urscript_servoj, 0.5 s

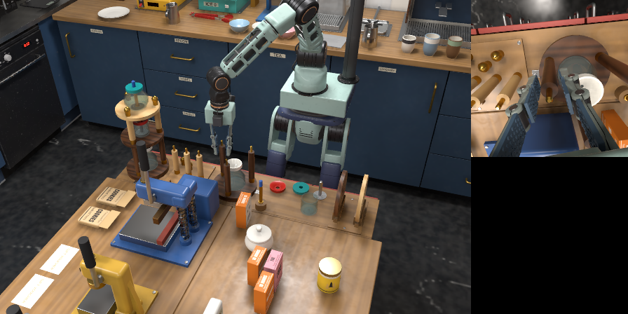R joints -7 37 -41 102 30 53 122, 483 -199 139, 0 0 -100, -19 98 0, 31. Torso joints 422. Base. Camera 1775 402 1172, -74 -31 -60, -37 93 -3
servoj([-0.1201, 0.6477, -0.7166, 1.7763, 0.5241, 0.9166, 2.1236])
rq_move(197)
set_torso([0.422])
set_base([0.000, 0.000, 0.0000])

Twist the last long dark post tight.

servoj([0.0778, 0.5726, -0.4400, 1.7756, 0.3096, 0.8608, 1.1035])
